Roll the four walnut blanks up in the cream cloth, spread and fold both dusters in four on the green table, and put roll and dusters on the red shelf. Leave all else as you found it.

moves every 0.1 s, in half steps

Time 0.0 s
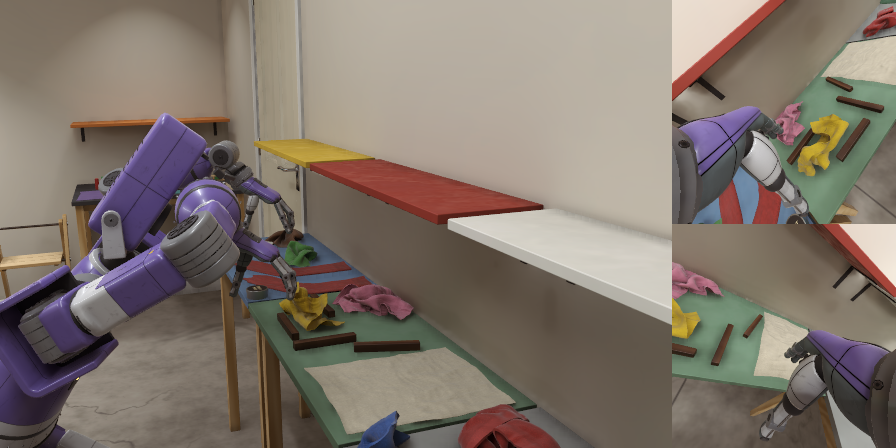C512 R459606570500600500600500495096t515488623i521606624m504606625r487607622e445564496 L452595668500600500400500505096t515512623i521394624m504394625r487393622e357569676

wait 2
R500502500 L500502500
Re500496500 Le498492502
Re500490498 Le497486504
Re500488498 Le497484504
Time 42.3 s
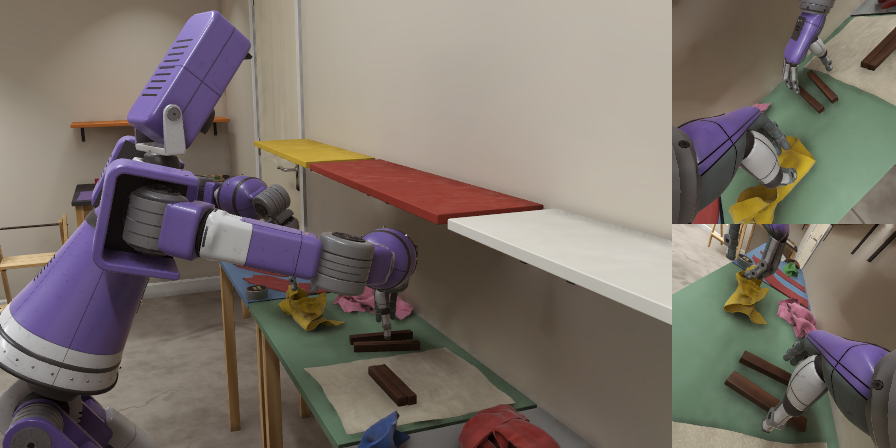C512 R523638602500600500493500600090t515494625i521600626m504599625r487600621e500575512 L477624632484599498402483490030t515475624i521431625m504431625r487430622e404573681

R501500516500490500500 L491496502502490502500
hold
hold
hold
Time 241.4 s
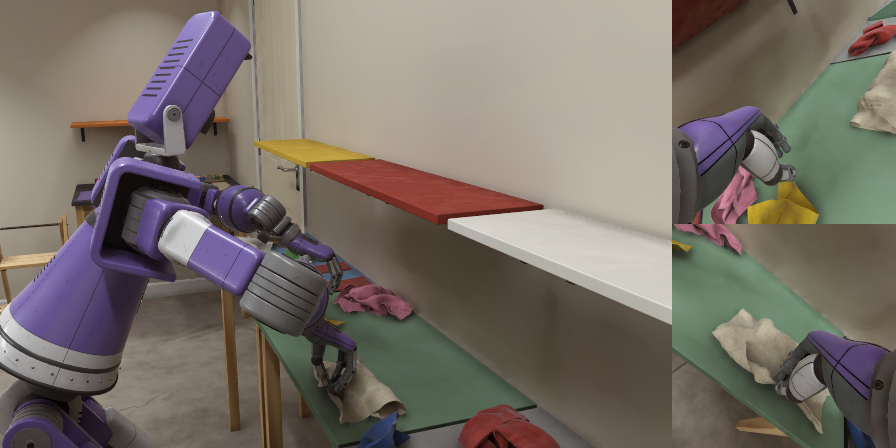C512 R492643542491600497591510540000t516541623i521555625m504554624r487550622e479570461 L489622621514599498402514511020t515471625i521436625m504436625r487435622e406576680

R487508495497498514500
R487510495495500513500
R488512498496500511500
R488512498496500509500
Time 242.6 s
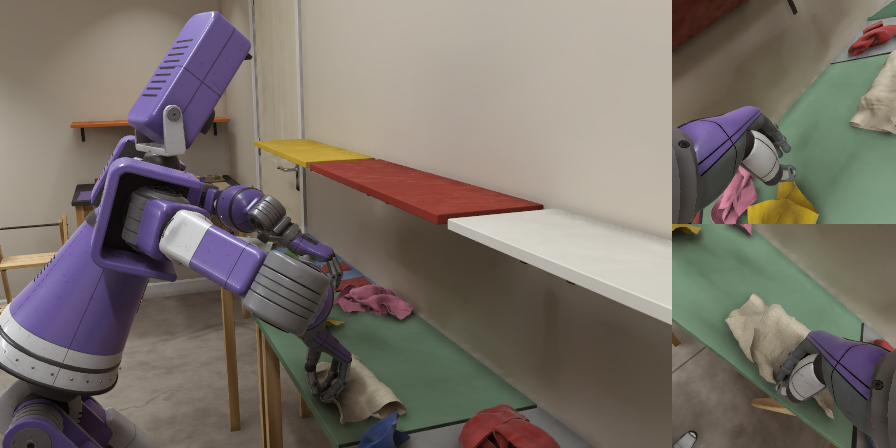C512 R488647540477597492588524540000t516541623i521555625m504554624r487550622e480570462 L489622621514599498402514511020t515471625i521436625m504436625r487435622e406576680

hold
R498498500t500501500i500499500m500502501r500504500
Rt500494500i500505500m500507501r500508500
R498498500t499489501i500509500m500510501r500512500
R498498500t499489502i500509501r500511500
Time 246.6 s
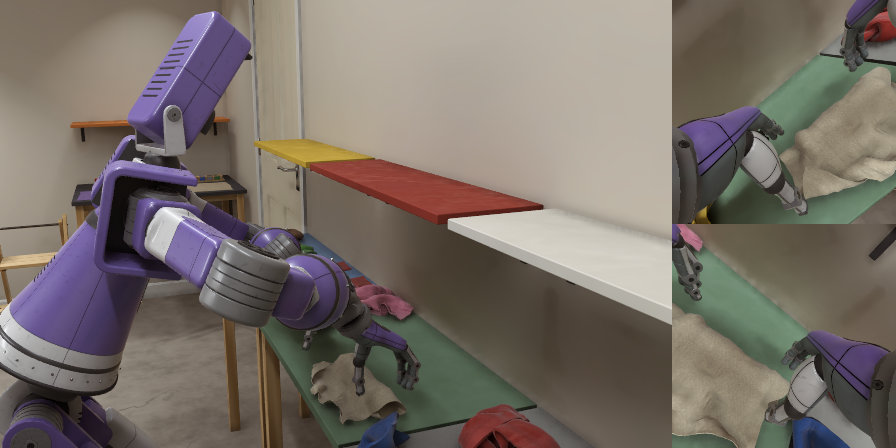C512 R517636526500600500592500540069t515504624i521589625m504589625r487590622e468563450 L495636575500600500402500481096t515511623i521397625m504396626r487395622e447600641

R501530504 L501530494500490500500
R502528502 L500526498e497506493
R500524502 L500526500
R500522502 L500524500
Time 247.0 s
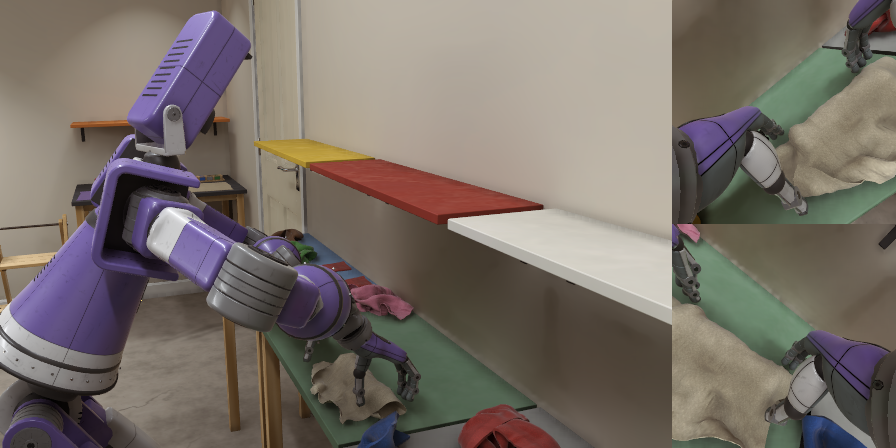C512 R517643527500600500592501539069t515504624i521589625m504589625r487590622e470565451 L495643574500600500403500477096t515511623i521397625m504396626r487395622e446602640

R500522500 L498524500
R500522500 L500522500
R500518500 L500516500
R500512500 L500512500
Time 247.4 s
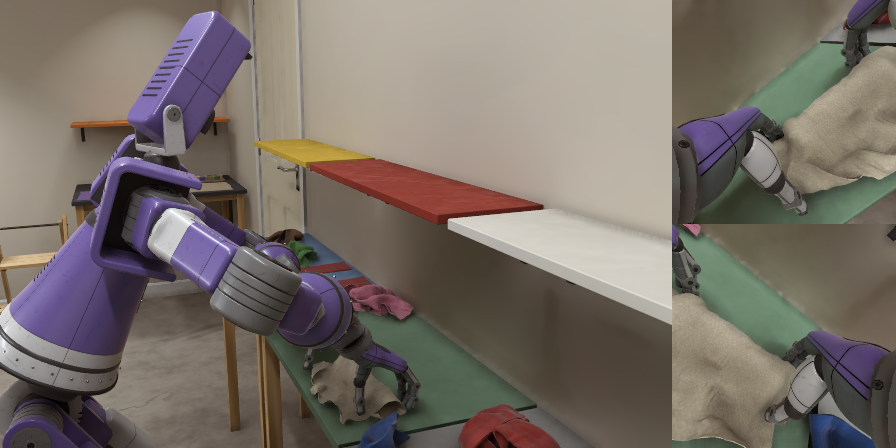C512 R517647527500600500592500539069t515504624i521589625m504589625r487590622e471567452 L495647574500600500403500477096t515511623i521397625m504396626r487395622e445604639

R500506500
hold
hold
Rt500507500i500494500m500494500r500494500 Lt500490501i500504500m500505499r500505500
Rt500513500i500488500m500489500r500489500 Lt500485501i500510500m500510499r500511500
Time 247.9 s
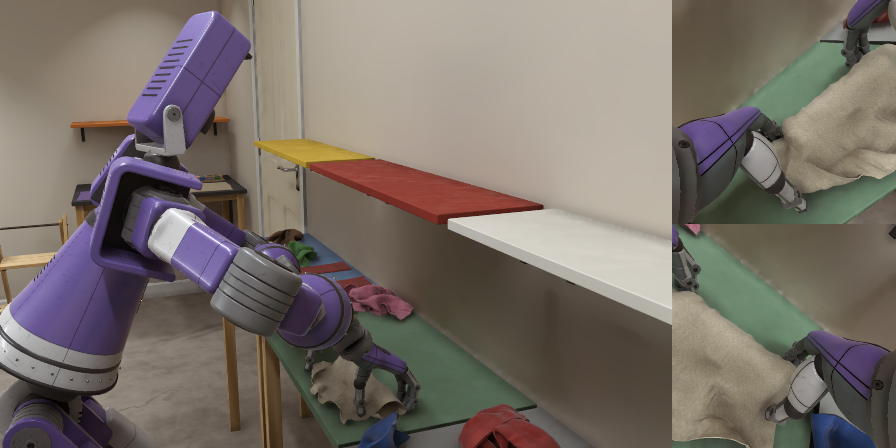C512 R517647527500600500592500539063t515508624i521586625m504586625r487586622e471567453 L495647574500600500403500477091t515506624i521401626m504399625r488398622e445604639

Rt500513500i500488500m500488500r500488500 Lt500485501i500509500m500512500r500511500
Rt500511500i500488500m500488500r500488500 Lt500488500i500506498m500513500r500511500
Rt500501500i500499500m500499500r500494500 Lt500487500i500507499m500513500r500511500
Rt500507499i500495500m500499500r500495500 Lt500487500i500511500m500512500r500511500
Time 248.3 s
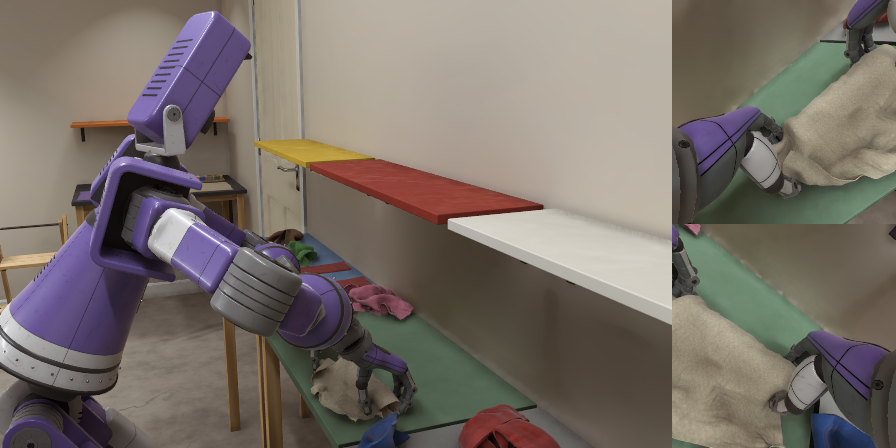C512 R517647527500600500592500539040t515519624i521574625m504574625r487574622e471567453 L495647574500600500403500477064t515491624i521410625m504413625r488411622e445604639

Rt501514497i499492498m500497499r500495500 Lt500495500i500513500m500512500r500512500
Rt501517497i499490498m500494499r500496500 Lt500497500i500512500m500505500r500511500
Rt501514497i500491498m500493499r500496500 Lt500498500i500505500m500505500r500505500
Rt500509498i500494499m500494499r500496500 Li500504500r500503500
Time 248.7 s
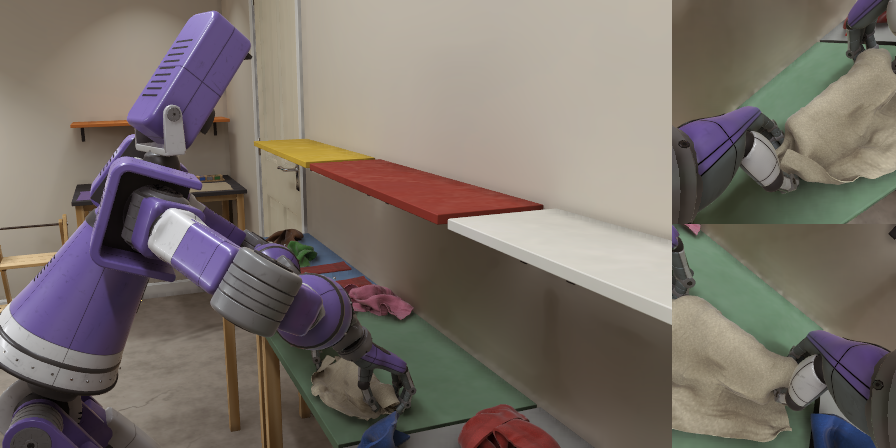C512 R517647527500600500592500539018t516534622i520565623m504570624r487569622e471567453 L495647574500600500403500477045t515484624i521424625m504423625r488424622e445604639

Rt500504500i500496500m500496500r500495500 Lt500501500i501500500m500499500r500502500
Rt500498501i500499501r500495500 Lt501494499i500505500m500501500r500506500
Rt500495502m500499501r500496500 Lt501487498i500508499m500504499r500506500
Rm500499501r500496500 Lt501483497i499511498m500506499
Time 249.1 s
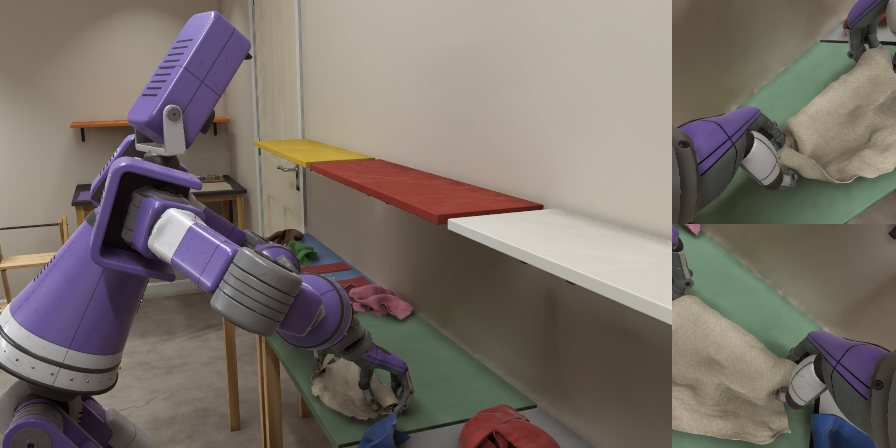C512 R517647527500600500592500539014t516535622i521562624m504566624r487563622e471567453 L495647574500600500403500477036t516478624i521428625m504426625r488429622e445604639

Rt499495502i500501501 L502500500t500489498m500506499r500504500
Rm500499500r500498500 Lt500497500i500504500m500504500r500504500
R500502500m500499500r500498500 L504500501t500502501r500505500
Rm500499500 Lt500504502i500500501r500504500
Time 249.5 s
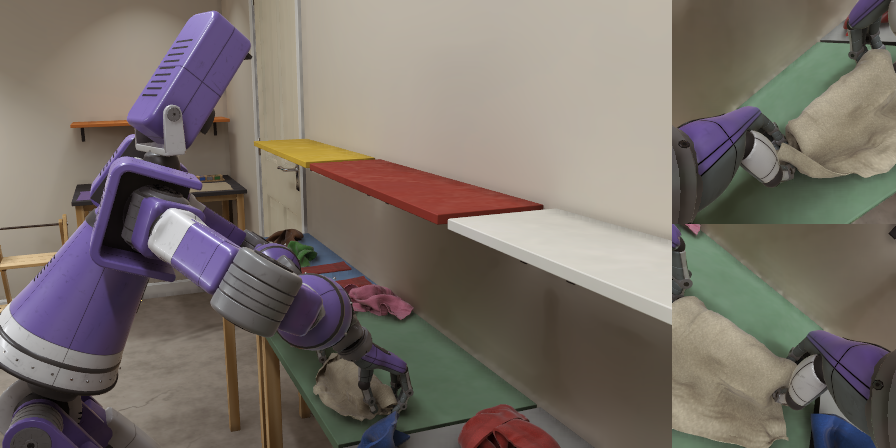C512 R517648527500600500592500539018t515531624i521563625m504565625r487560622e471567453 L495647574500600500403500477021t516469623i521435625m504432624r488435622e445604639

Rt500499500m500499500 L502500502m500502501r500504500
Rr500499500 L502502502t500503501
L504502501i500501500r500503500
L504500501m500502500
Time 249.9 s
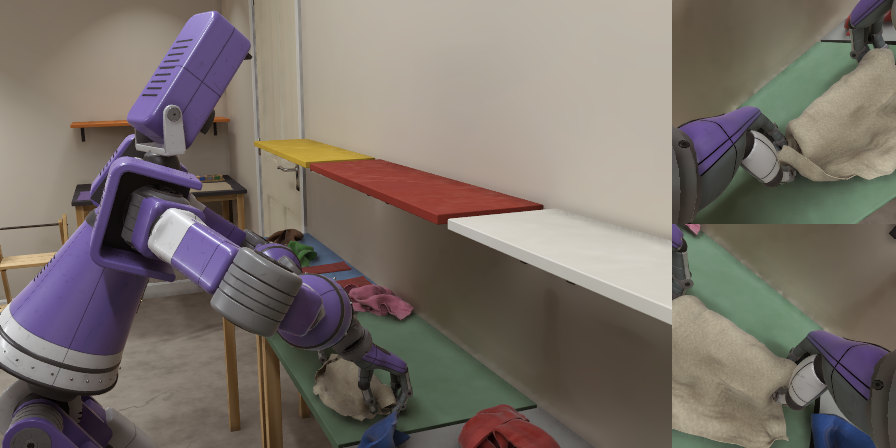C512 R517648527500600500592500539018t515530624i521563625m504564625r487559622e471567453 L496648574500600500403500477023t516473624i521435625m504434625r488439622e445604639

Lm500501500
L502500500r500501500
L504500501
L504500501
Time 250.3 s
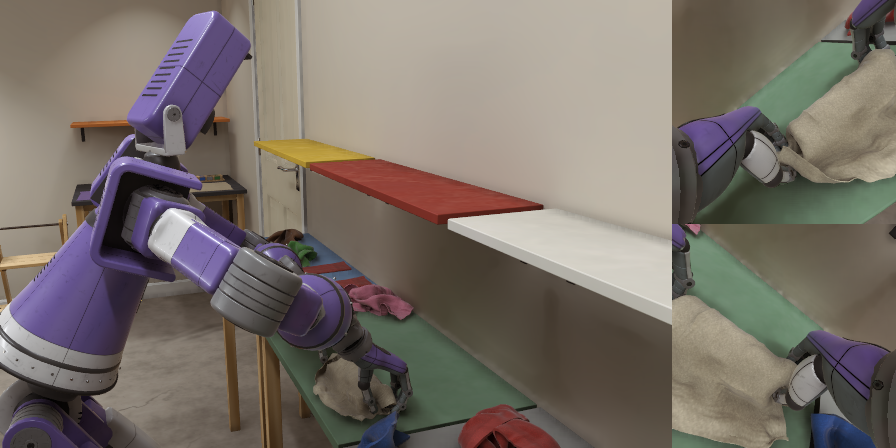C512 R517648527500600500592500539018t515530624i521563625m504564625r487559622e471567453 L497648574500600500403500477023t516473624i521435625m504435625r488440622e445604639

Rt500498500
L502500502
hold
L504500501
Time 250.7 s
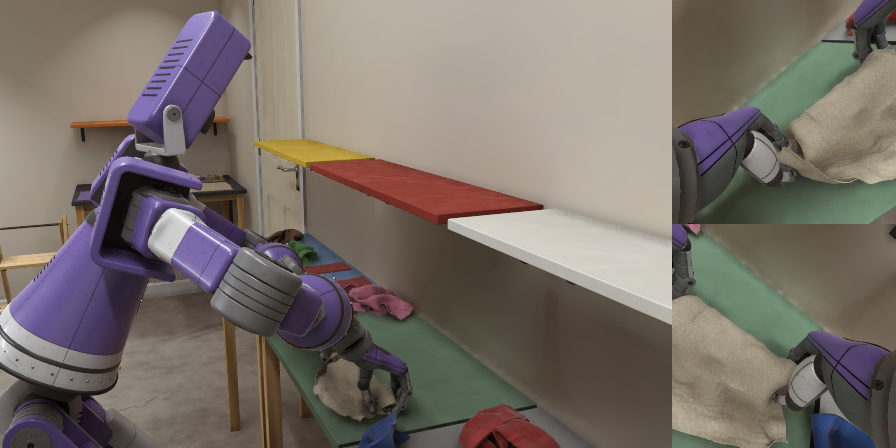C512 R517648527500600500592500539020t515529624i521563625m504564625r487559622e471567453 L497648575500600500403500477023t516473624i521435625m504435625r488440622e445604640

hold
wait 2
Rt500500501
Rt500504500i500498500m500499500 Lt500496499i500502500m500501500
Rt501510498i500494499m500497499 Lt500490498i500505499m500503499
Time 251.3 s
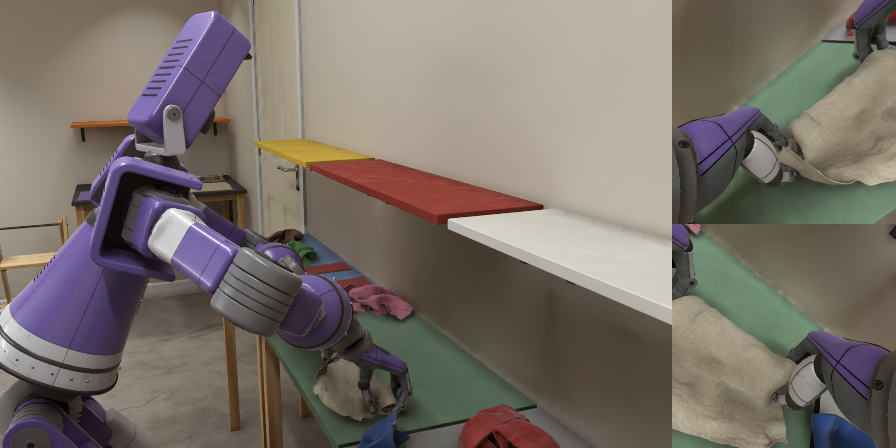C512 R517648527500600500592500539019t515530624i521563625m504564625r487559622e471567453 L497648574500600500403500477022t516472624i521436625m504435625r488440622e445604639

Rt502515496i500491498m500495499 Lt501485496i500509498m500505499
Rt501514496i500492498m500495499r500499500 Lt501486496i500508498r500501500
Rt501510497i500494498m500496499r500498500 Lt501489497i500507498m500504499r500502500
Ri500494498m500497499r500497500 Li500506499m500503499r500503500
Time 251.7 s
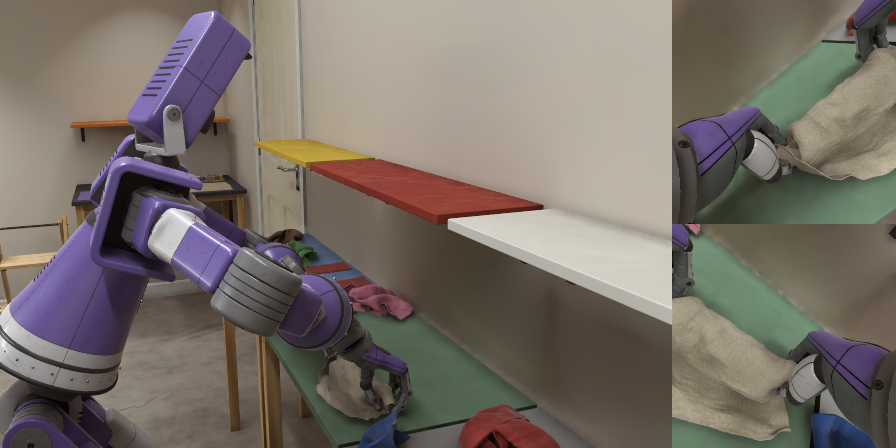C512 R517648527500600500592500539001t516541621i521557624m504559624r487558622e471567453 L497648574500600500403500477006t516461621i521442624m504439624r488441622e445604639

Rt501507498 Lm500503499
Rm500497500r500498500 Lt501492497i500507498m500504499r500502500
Ri499493498 Lr500502500
Rt500508497r500499500
Ri499492498m500497499r500499500 L502500502i499507498m500503499
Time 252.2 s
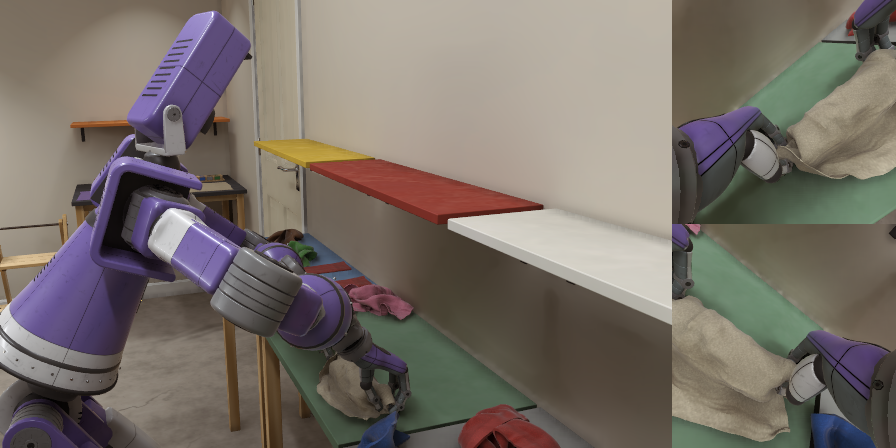C512 R517648527500600500592500539001t516542622i521557625m504558624r487555622e471567453 L497647574500600500403500477004t516461622i521442624m504441624r488444622e445604639

Rm500497499r500498500 Lt500491497r500501500
Rt501509497
Ri500491497m500497499 Li500508497m500503499r500501500
Rt501510497m500496499 Lt501490497m500504499r500501500
R500498500r500499500 L500500500
R500494500 L500496500
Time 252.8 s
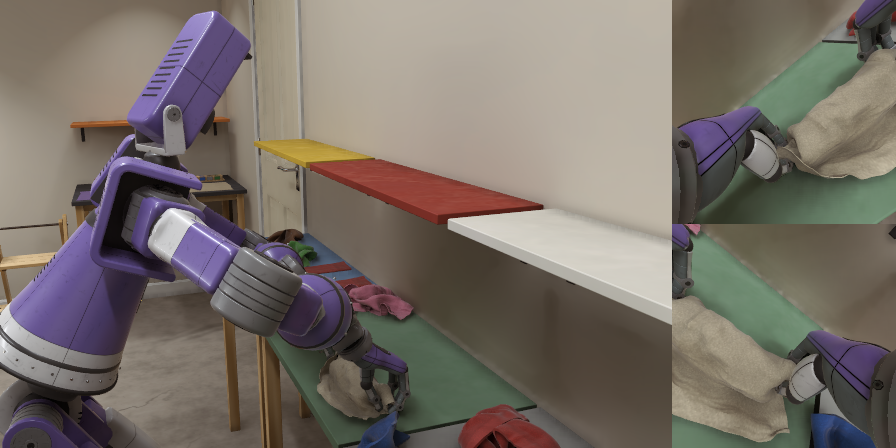C512 R517647527500600500592500539000t516541622i521557625m504556625r487553622e471567453 L497647575500600500403500477003t516461622i521443624m504442624r488446622e445603640

R500490500t500511496i499490497r500499500 L500490500r500501500
R500488500r500499500e500490498 L502486500i499508498
R502484500500498500500m501496499e500488498 L502484500500502500500
R502482500t501512496i500489496r500499500 L502482500t501489496i499509497
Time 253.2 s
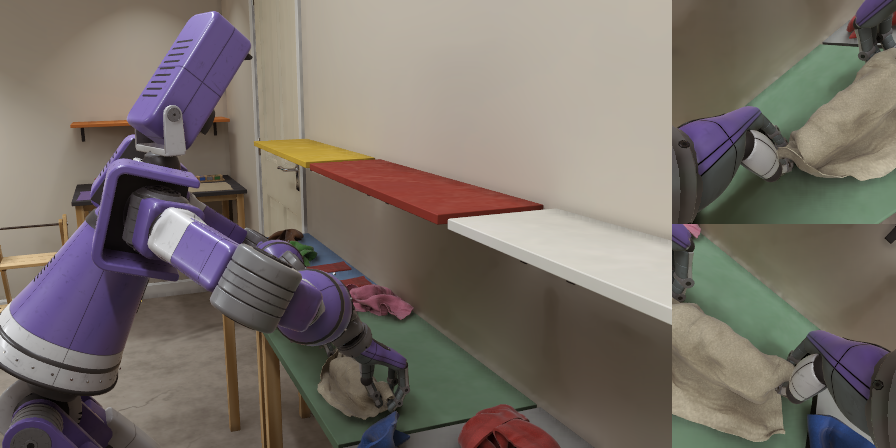C512 R517645527500600500592500539000t516541623i520556626m504556625r487552622e471565452 L498645575500600500403500477003t516461622i521443625m504443624r488447622e446603640

R502482500500498498500 L504482503500502498500m501504499r500501500e507486505
R502482500m500496498r500499500 L504482501500504498500
R502482500502498498500t500513495 L504482501500504498500
R502484500m500495498r500499500 L506482503i500509497
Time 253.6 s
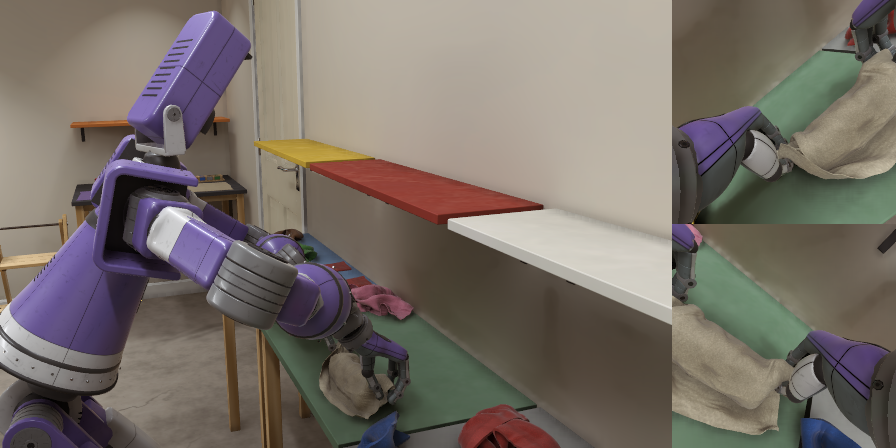C512 R517642527501600500592499540000t517541623i522557626m504555625r487551622e470564451 L498642575501600500402501479003t516461623i521443625m504443625r488447622e447600641

R502484500500498498500 L506484503500502498500
R502484500500498498500 L506484501500504498500
R502482500500498498500i499488496 L504484501500504498500
R502482500500498498500 L504484503500502498500t500488496
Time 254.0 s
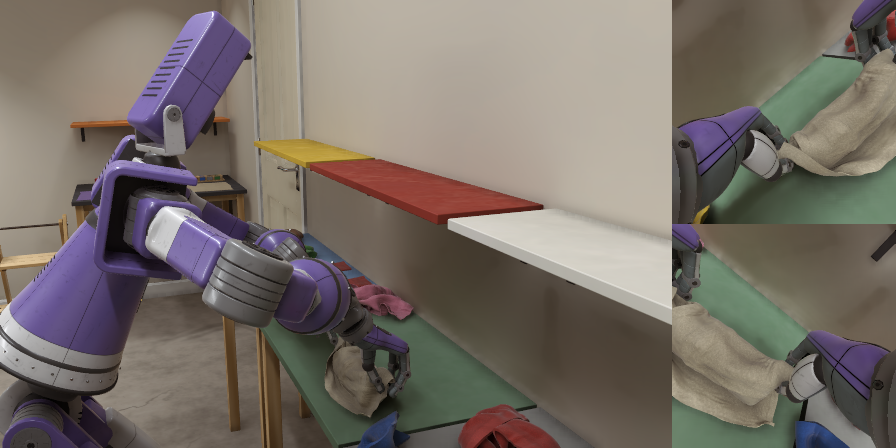C512 R518638527502600501591498542000t517541623i522557626m504555625r487550622e469563450 L500638575502600500402502482003t516461623i521443625m504443625r488448622e448599642

R502484500500498498500 L504484503500502498500
R502488500500498498500r500499500 L504488501
R502492500 L502492500500502500500i499510497m500504499r500501500
Lt501487496
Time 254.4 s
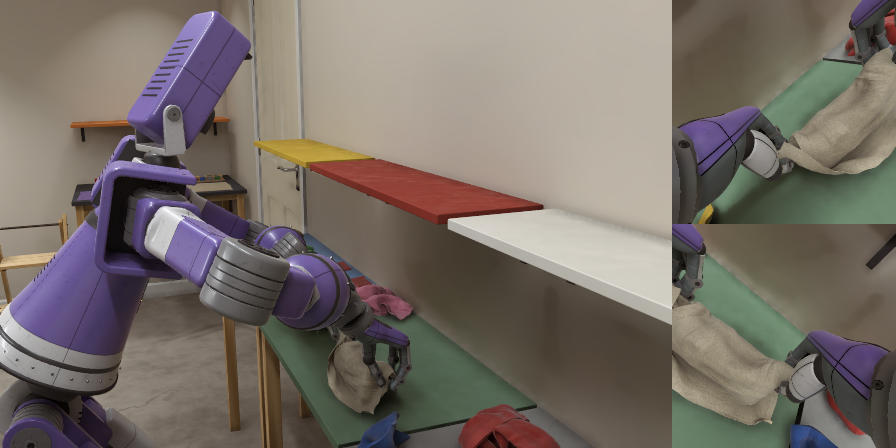C512 R518635527503600501590496543000t517541623i522556626m504555625r487549622e468562450 L500635576503600501401503483003t516461623i521443625m504443625r488448622e448598642

Lm500505498
Lt501486495i499510496r500501500
Li499511496m500506498
R504498501 L506498501500500498500
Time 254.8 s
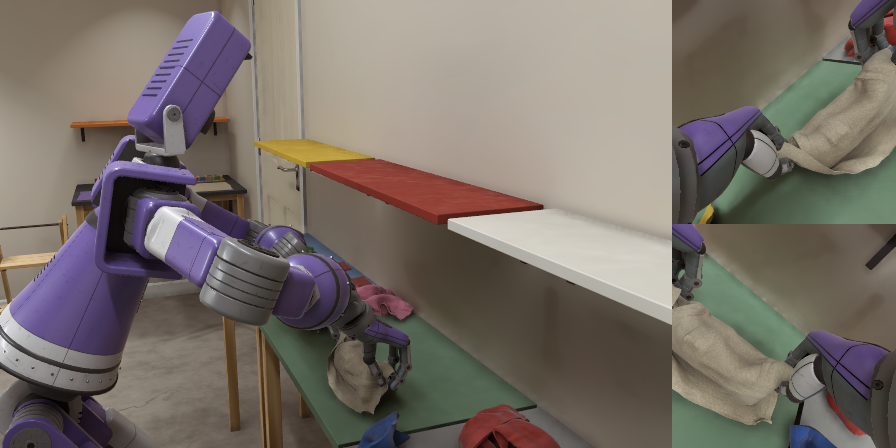C512 R518635527503600501590496543000t517541623i522556626m504555625r487549622e468562450 L500635576503600501401503483003t516461623i521443626m504444625r488449622e448598642

R512494502501500496500 L513494505501500496500
R523488506503500493500 L523488506501500494500r500501500
R533484510504500491500 L535484511504500491500e510484502
R541482512504500491500 L541484512504500489500e512480502
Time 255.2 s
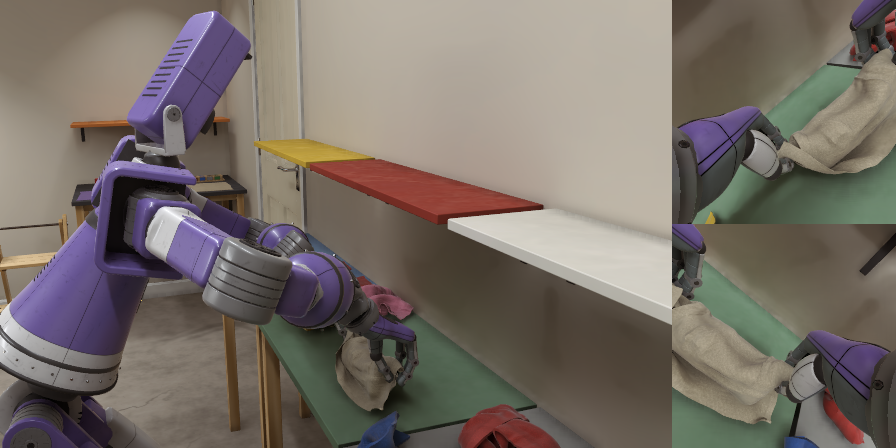C512 R523633529508600503590492543000t517541623i522556626m504555625r487549622e469562450 L505633577507600502402508483003t516461623i521443626m504444625r488450622e449596642

R542484512502500488500 L542484512504500489500
R542486512502500488500 L544486512504500491500
R542490512504500489500 L544490512504500491500
R544494512504500491500 L544494512504500491500
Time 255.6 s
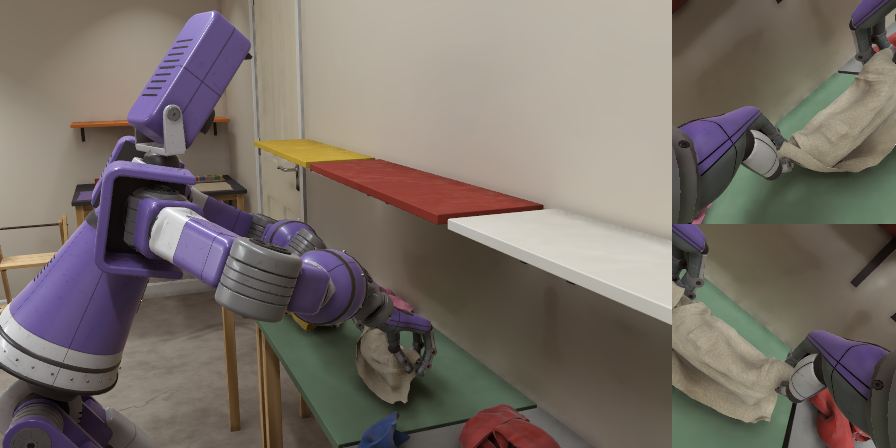C512 R532630531515599505589484542000t517541623i522556626m504555625r487549622e472563453 L515630580515599505403515484003t516461623i521443626m504444625r488450622e451593642

R544498512504500491500 L544496512502500488500
R544498512504500491500 L544496514502500490500
R544498512502500490500e521500518 L546498515504500491500e509490498
R546496513502500490500 L546498513504500491500e509488496
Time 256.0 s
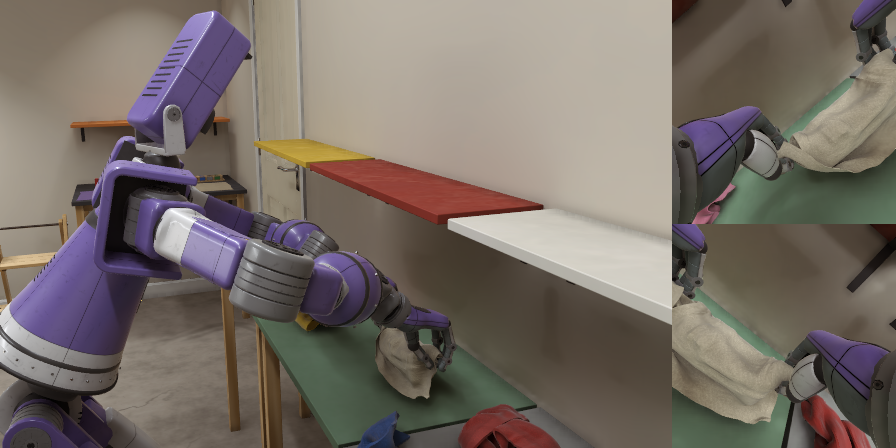C512 R542630534522597507588477542000t517541623i522556626m504555625r487549622e477564457 L525630583521597508404522484003t516461623i521443626m504444625r488450622e453592642

R546498513502500490500 L544500512502500490500e507492495
R544500512504500491500 L544498512502500490500
R544500512504500491500 L544500512502500490500
R544498512504500491500 L544498512502500490500
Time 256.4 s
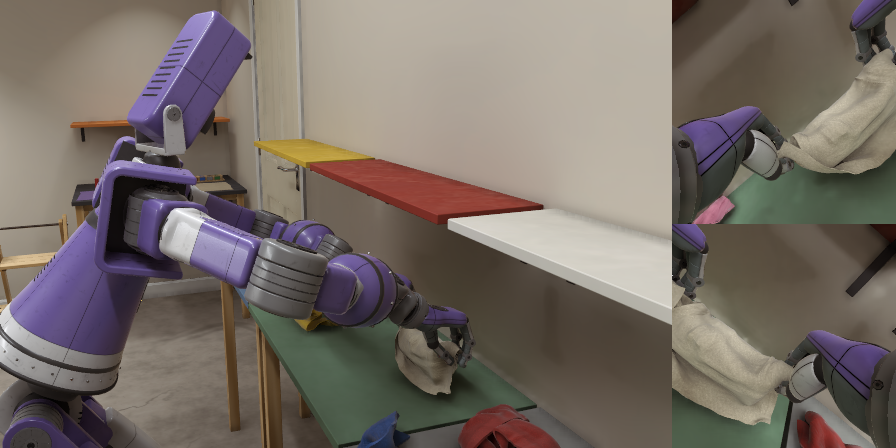C512 R552629537528595510586470542000t517541623i522556626m504555625r487549622e481565461 L534630586528596509406529485002t516461623i521443626m504444625r488450622e454591640

R544500512503500493500 L546500515504500491500
R544502512501500492500 L546500515503500493500
R544502512501500492500 L546502515501500492500
R544502514503500493500 L546502515501500492500e510492488
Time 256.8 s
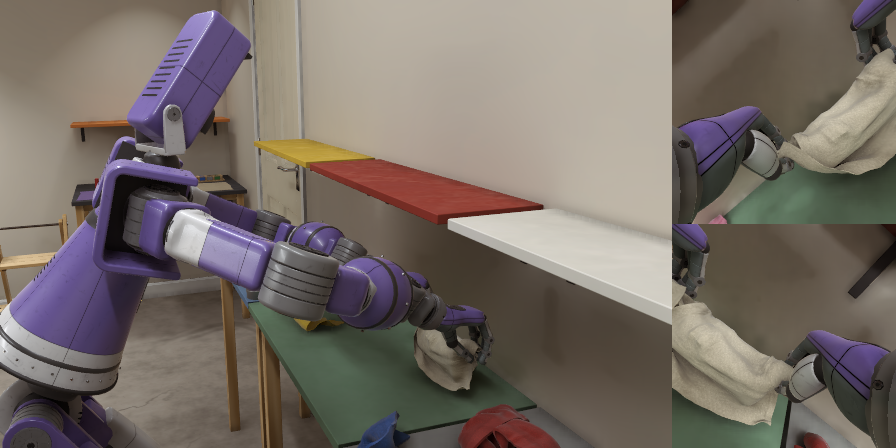C512 R562630540533594511584465541000t517541623i522556626m504555625r487549622e485568466 L545630589533594511407535485002t516461623i521443626m504444625r488450622e456590638

R544502514503500493500 L544502512501500492500e510492488
R539502511501500492500 L541500512501500492500e511494486
R531502508501500494500 L531502510503500494500
R519500506 L519500506
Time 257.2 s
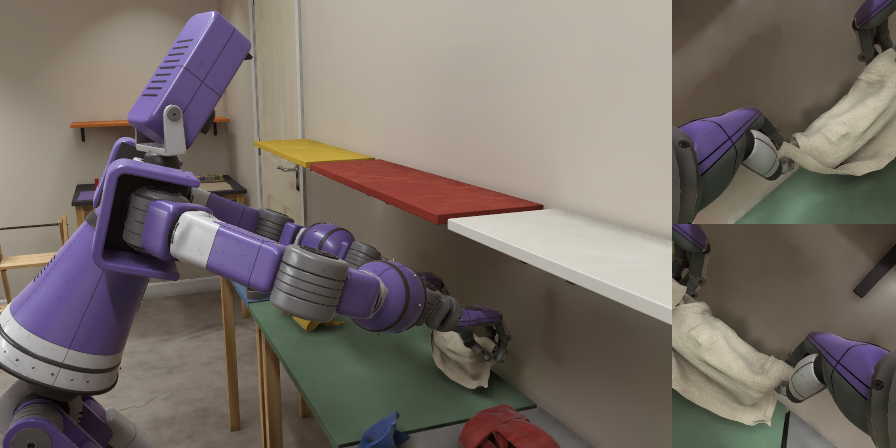C512 R570630543538592513582461541000t517541623i522556626m504555625r487549622e488570471 L553630592537592513409539486002t516461623i521443626m504444625r488450622e458589635

R508500501500502498500 L508500501500500498500
hold
L498500502
hold
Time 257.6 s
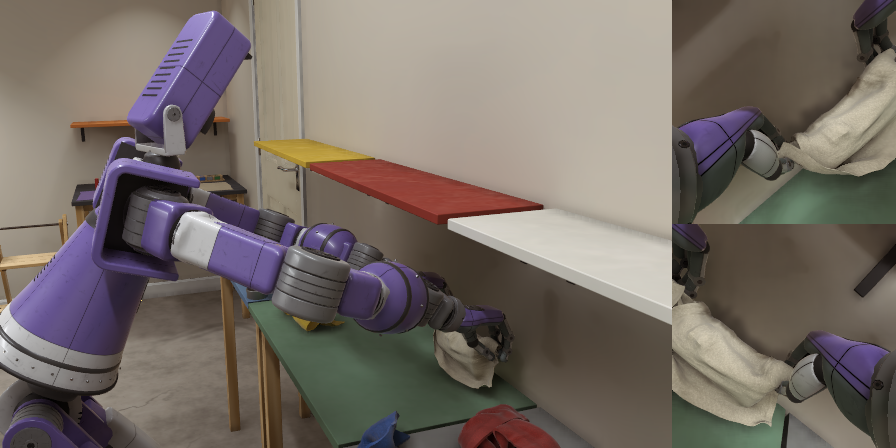C512 R571630543538591513582460540000t517541623i522556626m504555625r487549622e488571472 L554630592538591513409540486002t516461623i521443626m504444625r488450622e458589634

hold
hold
R500500500501500496500 L500500500501500496500
R500500500503500493500 L500500500501500492500
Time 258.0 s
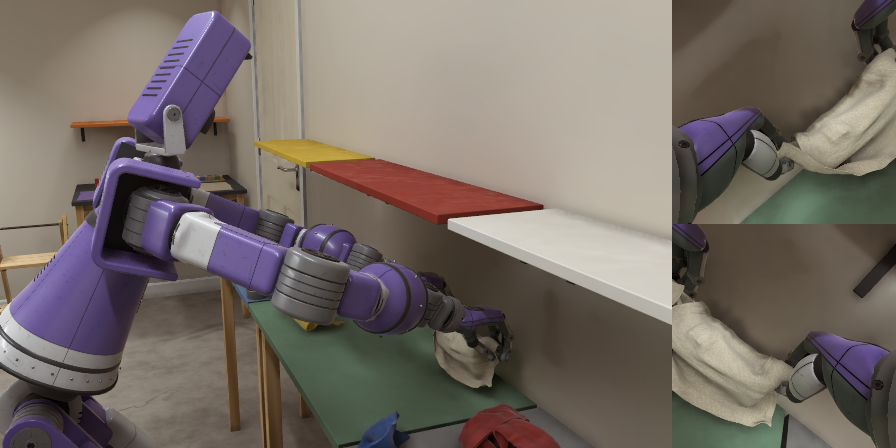C512 R571630543539591513582459540000t516541623i522556626m504555625r487549622e488571472 L554630592539591513410541486002t516461623i521443626m504444625r488450622e458589634

R498502500504500489500 L498502500504500489500
R498502500505500485500 L498502500505500485500
R498502498505500483500 L498504500505500483500
R498502498505500483500 L498502500505500483500
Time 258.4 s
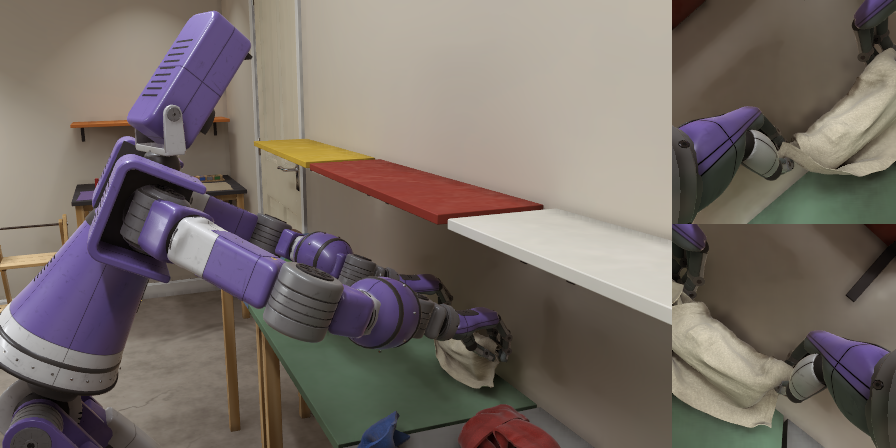C512 R571630543550585516577448538000t516541623i522556626m504555625r487549622e485577470 L554630592550585517415552488002t516461623i521443626m504444625r488450622e456592635

R498502500505500483500e489522496 L498502498505500483500
R498504500505500483500 L498504498505500483500
R498506500505500485500 L498506500505500485500
R496508497504500489500 L496508499504500489500
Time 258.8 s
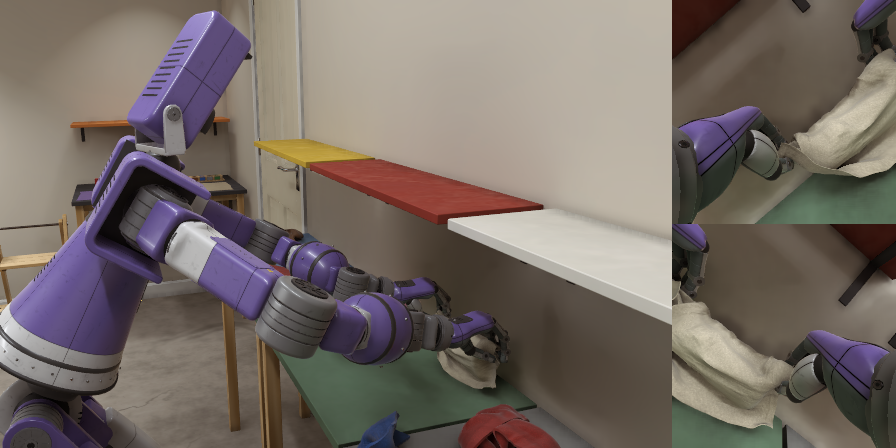C512 R571631543559578519570438536000t516542623i522556626m504555625r487549622e482582469 L554631592559578520422561490002t516461623i521443626m504444625r488450622e454596634

R494510499504500491500 L496510499504500491500
R492516499 L493516497
R491518496501500496500 L491518496501500496500e496506499
R491516496 L489516496
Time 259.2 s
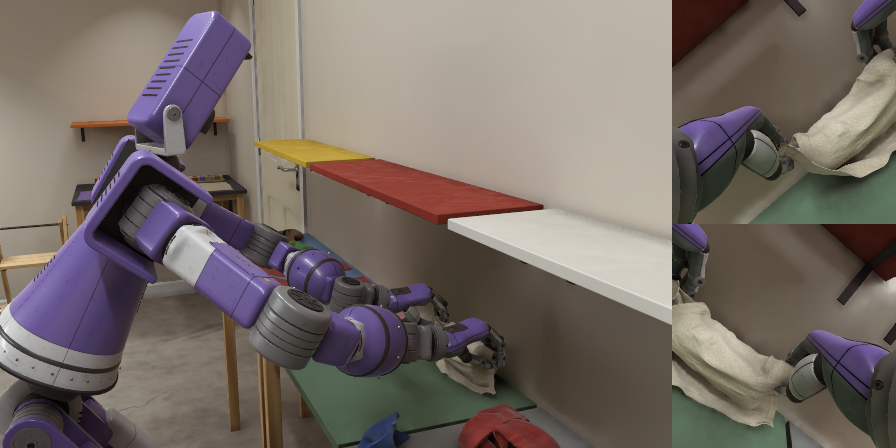C512 R570634542562576521567435535000t516542623i522556626m504555625r487549622e480586469 L553634591562575521424565491002t516461623i521443626m504444625r488450622e453598633

R489516496 L486516497
R485516495 L485516495
R483514495 L485514495
R483512495 L483512495
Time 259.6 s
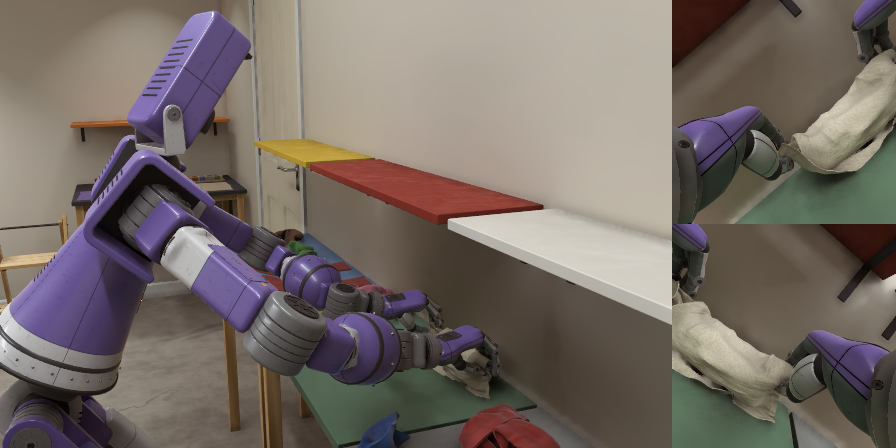C512 R567637541562576521567435535000t516542623i522557626m504555625r487549622e479588468 L550638590562575521424565491002t516461623i521443626m504444625r488450622e452600633

R483512495 L483512495
R483512495 L483510495
R487510495 L485510495
R491506496 L491506496
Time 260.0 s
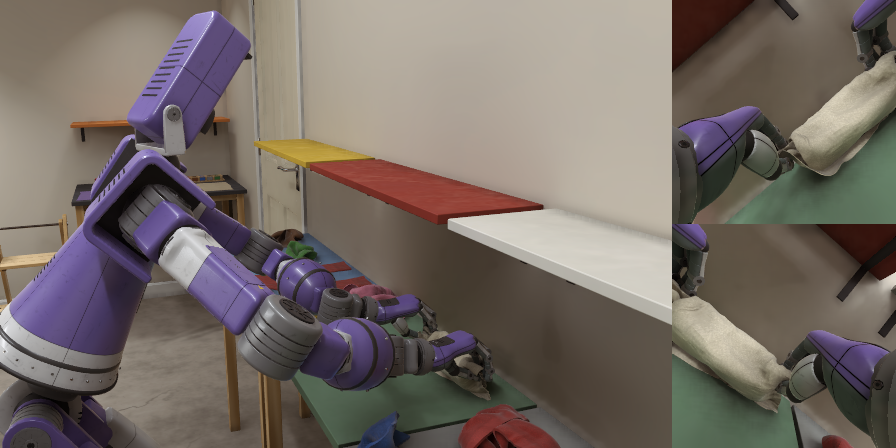C512 R564639540562575520567435535000t516542623i522557626m504555625r487549622e477588466 L547639589562575521424565491002t516461623i521443626m504444626r488450622e450602634

L496504499
L498500500
hold
hold
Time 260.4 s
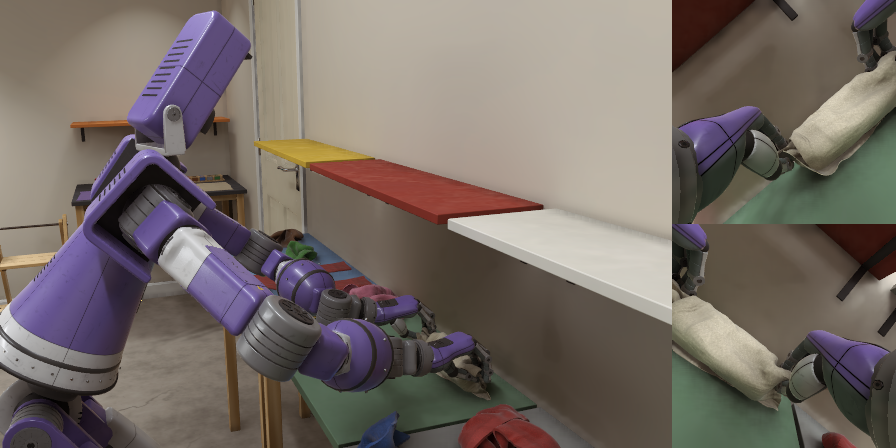C512 R563640540562576521567435535000t516542623i522557626m504555625r487549622e476589466 L546640589562575521424565491002t516461623i521443626m504444626r488450622e450602634

R498504500 L500504502
R498508500500500502500 L500508502500500502500
R498510498 L498510500
R498508498500500502500 L498508500500500502500
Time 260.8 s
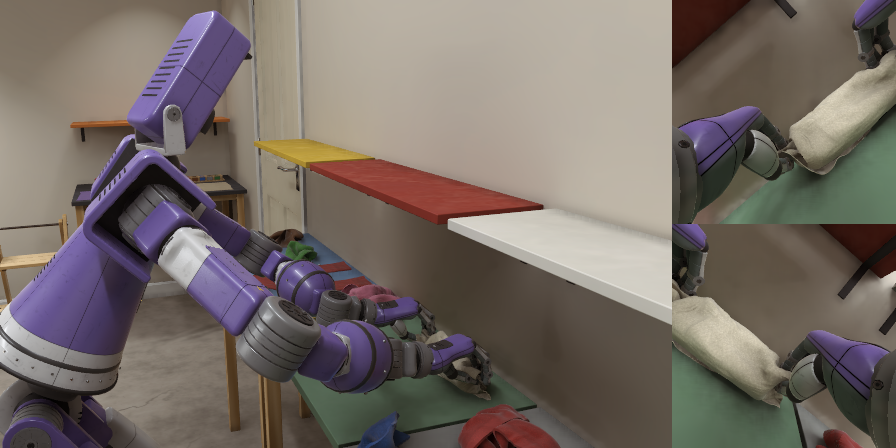C512 R563641540562576520568436535000t516542623i522557626m504555625r487549622e476589466 L546641589562576521424564491002t516461623i521443626m504444626r488450622e450602634

R498506498 L498506500500500502500
hold
hold
Rm500495498
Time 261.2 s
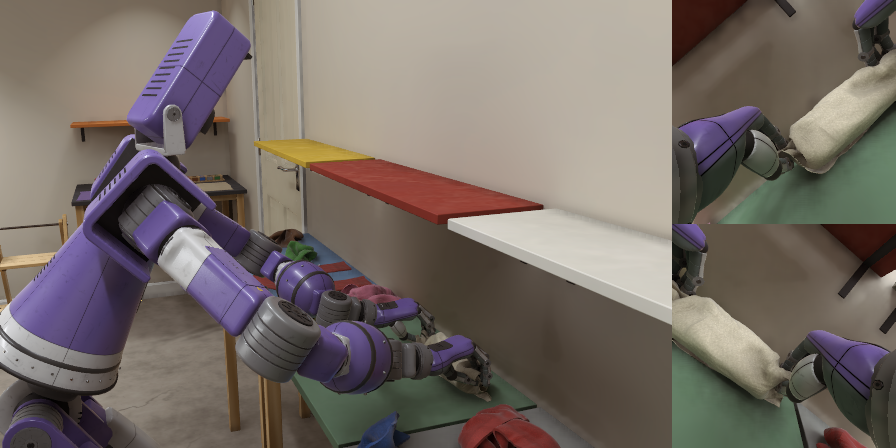C512 R563641540561576521568436535000t516542623i522557626m504555625r487549622e476589466 L546642589561576520423564491002t516461623i521443626m504444626r488450622e449603633

hold
hold
hold
hold
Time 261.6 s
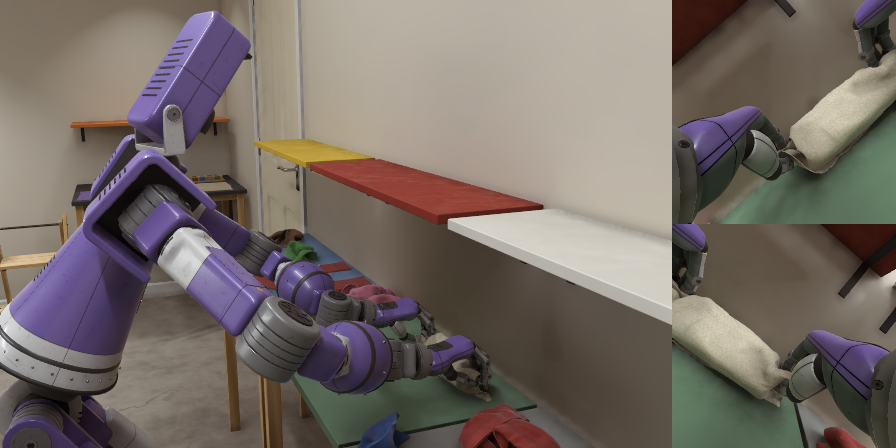C512 R563642540561576521568436535000t516542623i522557626m504554625r487549622e476589466 L546642589561576520423564491002t516461623i521443626m504444626r488450622e449603633

hold
hold
Rm501496498
R500502500500500502500t500504498i499495497m500502499r500507501 L500500502500500502500t500495498i499504498m500499499r499494500
